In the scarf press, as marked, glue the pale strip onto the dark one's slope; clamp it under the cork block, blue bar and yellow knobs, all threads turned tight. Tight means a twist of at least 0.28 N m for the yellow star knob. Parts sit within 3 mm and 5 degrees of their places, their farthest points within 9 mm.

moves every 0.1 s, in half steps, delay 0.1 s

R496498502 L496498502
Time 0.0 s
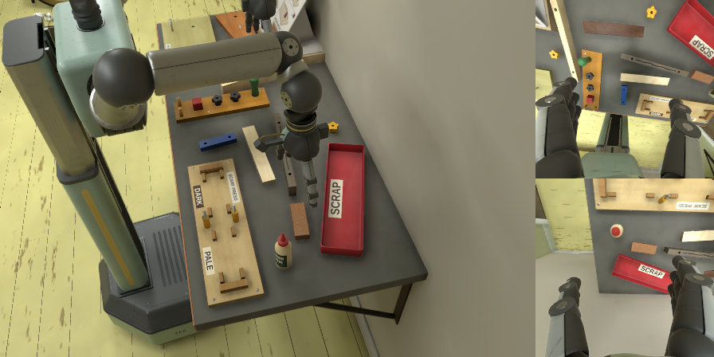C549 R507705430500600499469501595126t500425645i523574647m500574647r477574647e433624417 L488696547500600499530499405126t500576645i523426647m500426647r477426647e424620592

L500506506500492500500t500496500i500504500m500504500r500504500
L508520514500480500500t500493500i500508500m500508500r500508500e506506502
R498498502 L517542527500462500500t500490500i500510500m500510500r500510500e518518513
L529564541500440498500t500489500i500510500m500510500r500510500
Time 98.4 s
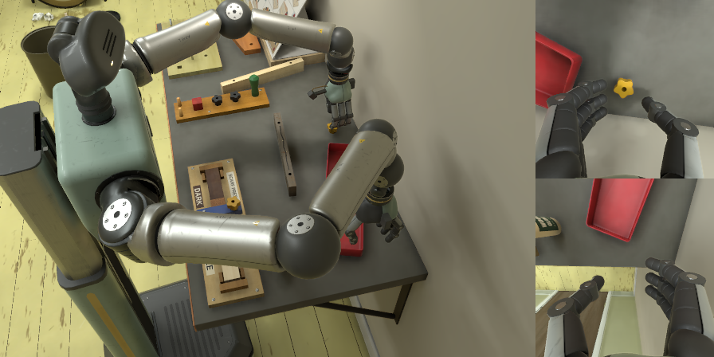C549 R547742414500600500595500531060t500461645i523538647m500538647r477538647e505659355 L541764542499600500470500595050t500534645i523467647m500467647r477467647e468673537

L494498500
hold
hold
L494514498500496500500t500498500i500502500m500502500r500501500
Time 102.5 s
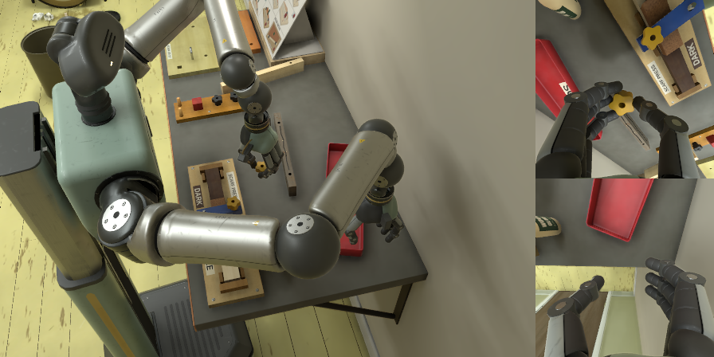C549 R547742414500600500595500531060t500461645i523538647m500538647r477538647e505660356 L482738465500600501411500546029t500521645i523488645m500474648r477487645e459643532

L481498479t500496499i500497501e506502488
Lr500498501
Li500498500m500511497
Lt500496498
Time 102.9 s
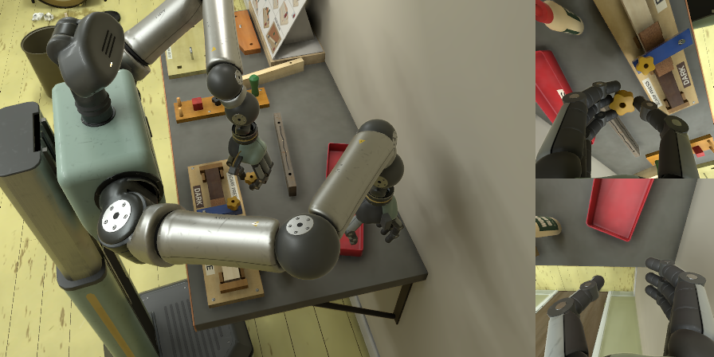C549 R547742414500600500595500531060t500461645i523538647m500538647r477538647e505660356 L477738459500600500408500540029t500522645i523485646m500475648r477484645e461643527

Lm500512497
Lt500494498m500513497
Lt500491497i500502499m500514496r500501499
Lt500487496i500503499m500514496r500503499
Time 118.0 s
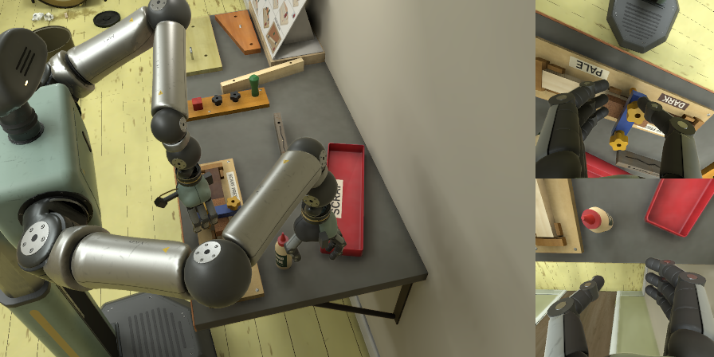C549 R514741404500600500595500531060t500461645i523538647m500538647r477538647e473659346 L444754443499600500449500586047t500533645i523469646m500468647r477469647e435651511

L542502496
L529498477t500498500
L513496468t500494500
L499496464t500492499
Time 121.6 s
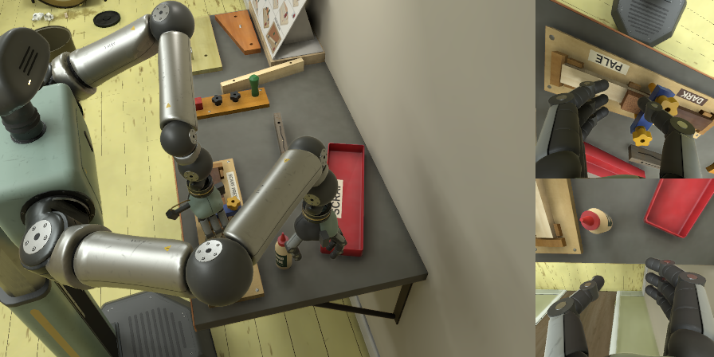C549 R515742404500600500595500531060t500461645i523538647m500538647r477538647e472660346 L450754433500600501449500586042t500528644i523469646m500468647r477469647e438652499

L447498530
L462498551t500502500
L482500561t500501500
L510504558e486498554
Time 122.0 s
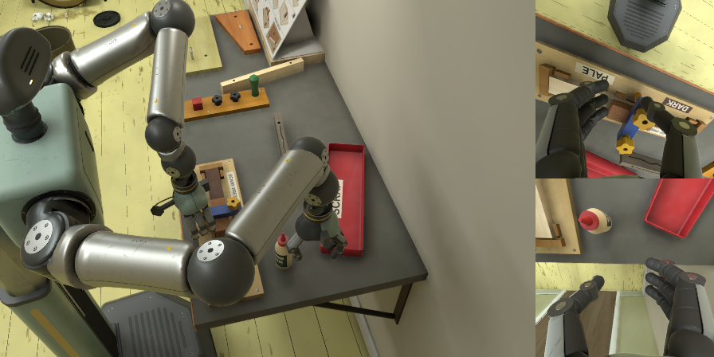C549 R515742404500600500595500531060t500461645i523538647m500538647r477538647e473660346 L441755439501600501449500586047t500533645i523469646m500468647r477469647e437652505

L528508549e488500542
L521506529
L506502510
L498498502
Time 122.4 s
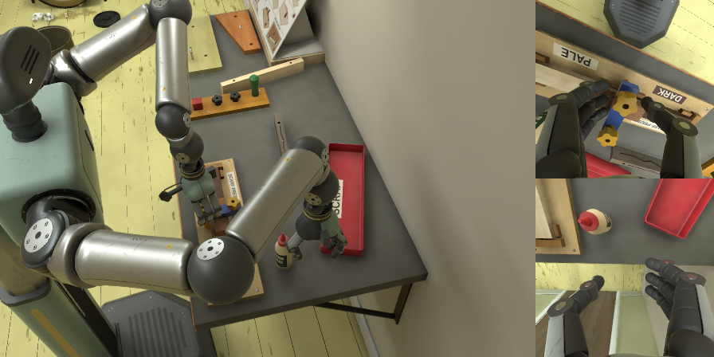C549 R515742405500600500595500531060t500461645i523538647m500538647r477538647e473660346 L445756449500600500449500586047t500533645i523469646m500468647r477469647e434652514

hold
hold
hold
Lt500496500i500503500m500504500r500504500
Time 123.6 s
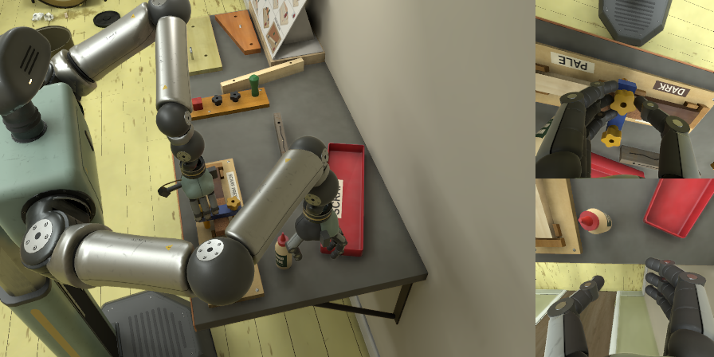C549 R515742404500600500595500531060t500461645i523538647m500538647r477538647e473660346 L445756450500600500468500595029t500522645i523482645m500475647r477483645e434651515

L500498498500608500500t500474487i500509497m500523493r500510497
L500496496500608500500t500475488m500526492
L500496496500610500500i500505499m500527492r500505499e493476484
L498496496502608500500
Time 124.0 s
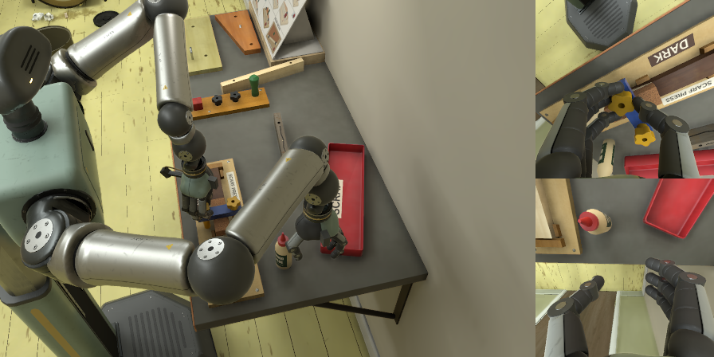C549 R515742405500600500595500531060t500461645i523538647m500538647r477538647e473660346 L446756450500600499545501589027t500519643i523490642m500474647r477491642e433647514

L498496496502610498500
L496498498500610500500
L496498498500610500500e493478484
L496498498500610498500
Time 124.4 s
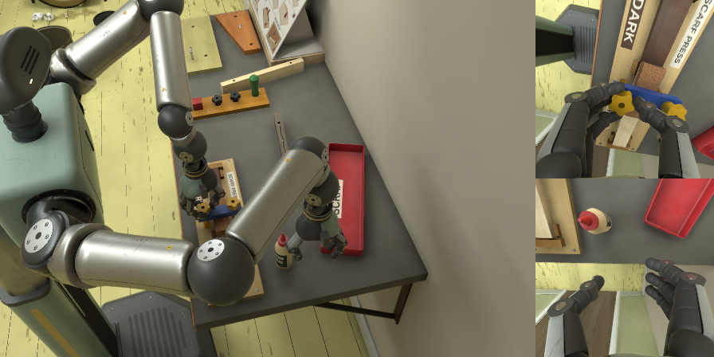C549 R515742404500600500595500531060t500461645i523538647m500538647r477538647e473660346 L446756449499600500595501530027t500519643i523491643m500474647r477492643e431643510

L494498498500608498500
L494496500500594500500e493482486
L494498502500578500500
L494498502500570498500
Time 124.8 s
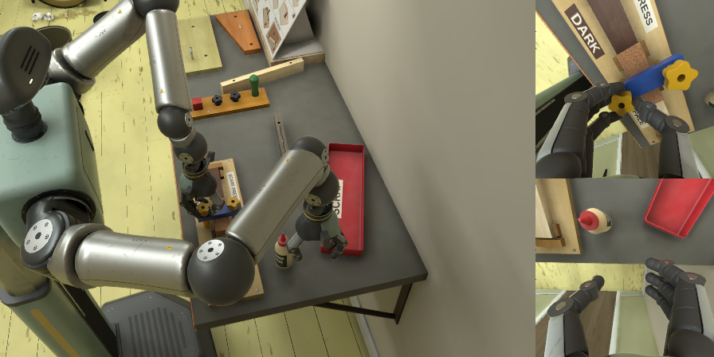C549 R515742404500600500595500531060t500461645i523538647m500538647r477538647e473660346 L446756449499600500590501457027t500519643i523491643m500474647r477492643e430639507

L496496502500566498500
L496498504500550498500
L496498504500534498500e494490494
L496496504500526498500
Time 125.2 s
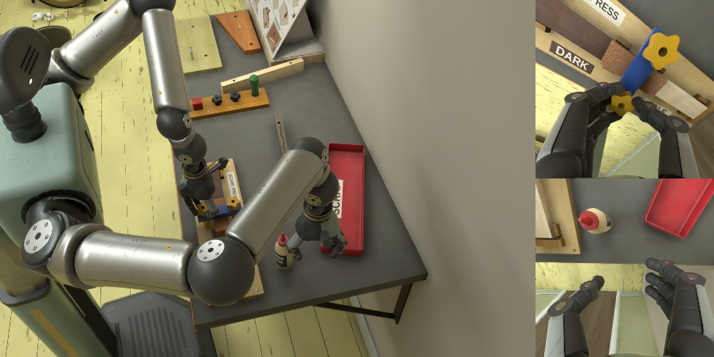C549 R515742404500600500595500531060t500461645i523538647m500538647r477538647e473659346 L446756448499600501563501422027t500519643i523491643m500474647r477492643e429637504

L496498504500524500500
L496498504498524500500
L496496504498524500500
L496498504500524498500
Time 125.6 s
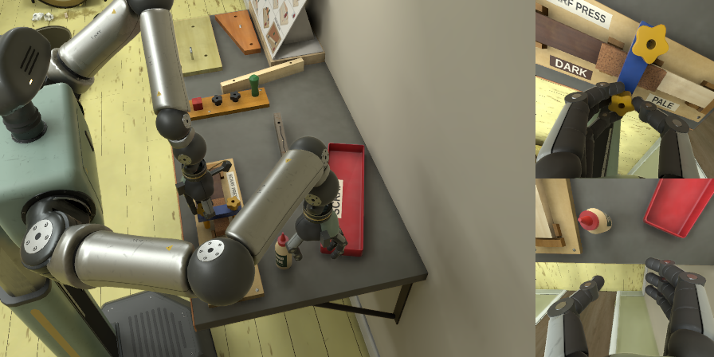C549 R515742404500600500595500531060t500461645i523538647m500538647r477538647e473660346 L446756448499600500548501412027t500519643i523491643m500474647r477492643e428635503

L498498504500524498500
L498496506500524498500
L498496506498524500500
L498498506498524500500
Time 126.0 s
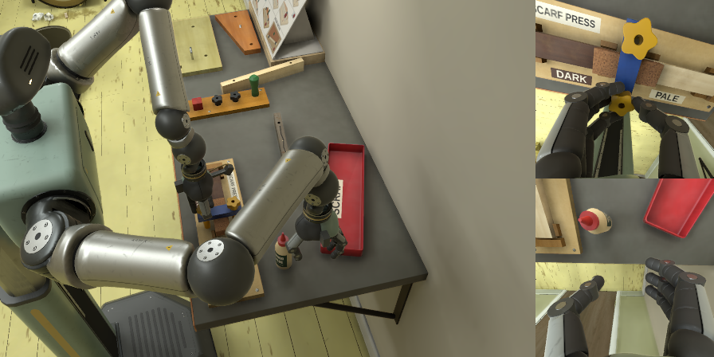C549 R515742404500600500595500531060t500461645i523538647m500538647r477538647e473660346 L446756448500600501533501406027t500519643i523491643m500474647r477493643e428635503

L498498502500494498500t500475489m500527491
hold
L498498502500496500500
Li500502499m500528490r500503498
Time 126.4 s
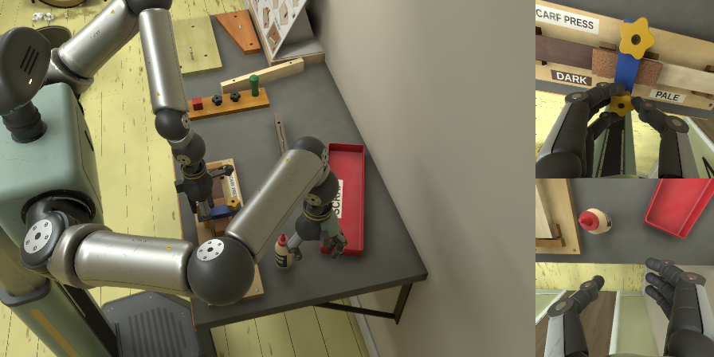C549 R515742404500600500595500531060t500461645i523538647m500538647r477538647e473660346 L446756448500600501533501406027t500519643i523491643m500473647r477493643e428635502

hold
Lt500484494m500519495r500502499
Lt500496499i500501500m500505499r500501500
Lt500501500i500499500m500499500r500499500
Lr500499500
Lt500500499i500499500m500499500
Lt500500499i500498500r500498500
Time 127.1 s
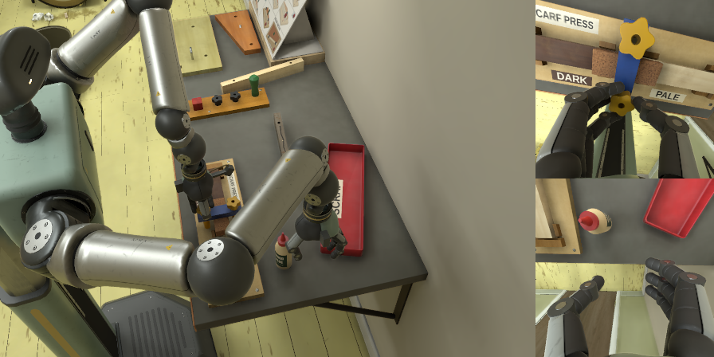C549 R515742404500600500595500531060t500461645i523538647m500538647r477538647e473660346 L446756448500600501532501405032t500521644i523490643m500471648r477492643e428635503

L498496504t500503500i500495501m500497500r500495501
Lt500509500i500485502m500493499r500484502
Lt500514501i500477503m500491499r500474503
L498498502t500515501i500478503m500490500r500469503
L498494500t500514501i500483502m500490500r500477502
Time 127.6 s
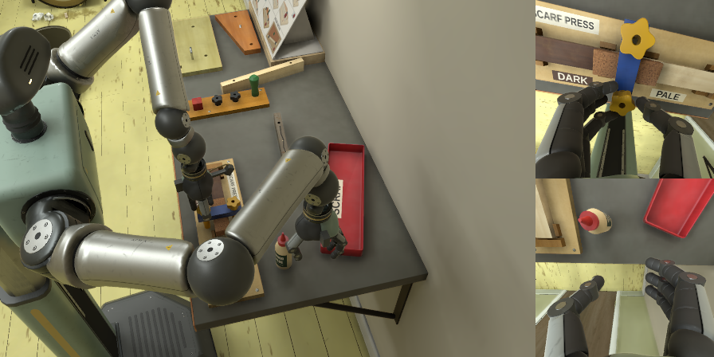C549 R515742404500600500595500531060t500461645i523538647m500538647r477538647e473660346 L446756448500600501532501405044t500527644i523478645m500466647r477480644e428635503

L496480500t500512501i500488501m500490500
L496460500t500512500i500489500m500489499r500492500
L498436500t500508500m500493500
L498418502m500497500e455454514
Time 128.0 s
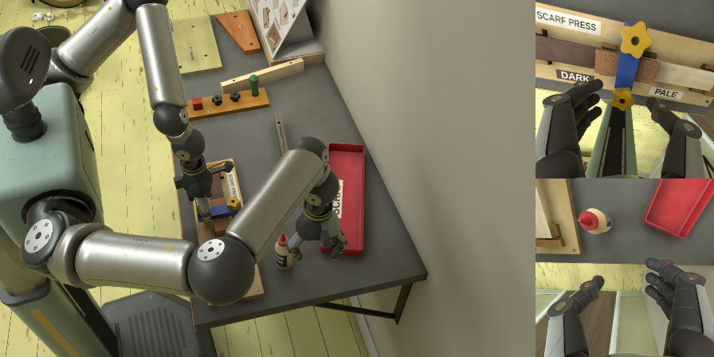C549 R515742404500600500595500531060t500461645i523538647m500538647r477538647e473660346 L446752448500600501532501405070t500542645i523460647m500454647r477457646e425632504

L498412502m500501500
L498418500m500502500
L498438500m500503500
L498460502m500503500
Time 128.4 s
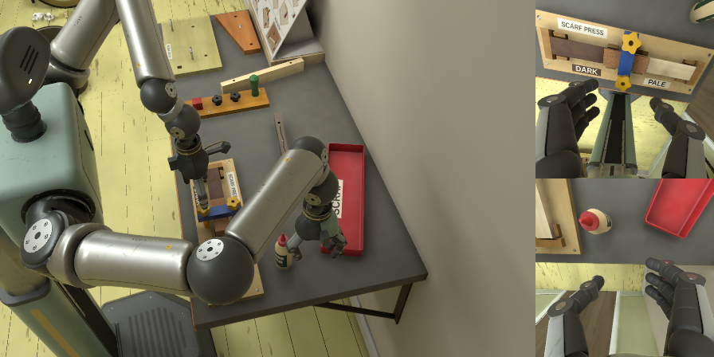C549 R515742404500600500595500531060t500461645i523538647m500538647r477538647e473660346 L446734448500600500532500405077t500546645i523455647m500452647r477455646e415623507

L498480502
hold
hold
hold
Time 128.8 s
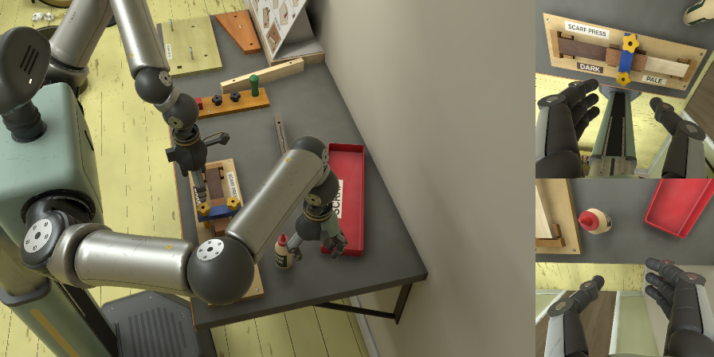C549 R515742404500600500595500531060t500461645i523538647m500538647r477538647e473660346 L446729448500600500532501405075t500547645i523455647m500454647r477455646e413621508

hold
hold
L496500502
hold
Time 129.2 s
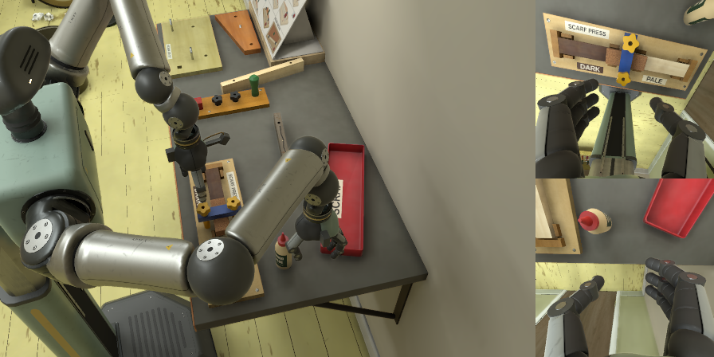C549 R515742404500600500595500531060t500461645i523538647m500538647r477538647e473660346 L446729448500600501532501405075t500547645i523455647m500454647r477455646e413621508

hold
hold
hold
hold
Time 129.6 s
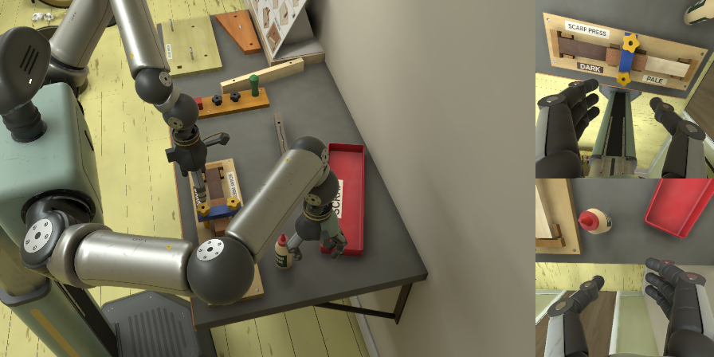C549 R515742404500600500595500531060t500461645i523538647m500538647r477538647e473660346 L445729448500600501532501405075t500547645i523455647m500454647r477455646e413621508

done
